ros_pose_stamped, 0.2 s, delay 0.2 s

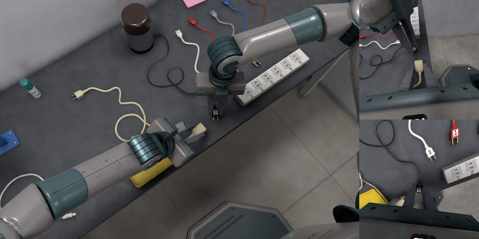R 519 -148 44, -13 8 -99, -56 -83 0, 21. L 494 -53 55, 5 -66 -75, -100 -7 0, 27. Camera 292 141 944, 28 -19 -94, -58 -82 -1
right_pose: {position: {x: 0.5186, y: -0.1478, z: 0.0441}, orientation: {x: -0.953, y: 0.292, z: 0.073, w: 0.022}}
right_gripper: {position: 0.0206}
left_pose: {position: {x: 0.4939, y: -0.0535, z: 0.0548}, orientation: {x: 0.684, y: -0.640, z: 0.257, w: 0.239}}
left_gripper: {position: 0.0275}

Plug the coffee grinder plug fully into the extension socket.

right_pose: {position: {x: 0.5123, y: -0.1464, z: 0.0492}, orientation: {x: -0.890, y: 0.449, z: 0.068, w: 0.034}}
right_gripper: {position: 0.0010}
left_pose: {position: {x: 0.4938, y: -0.0533, z: 0.0551}, orientation: {x: 0.684, y: -0.640, z: 0.257, w: 0.239}}
left_gripper: {position: 0.0003}
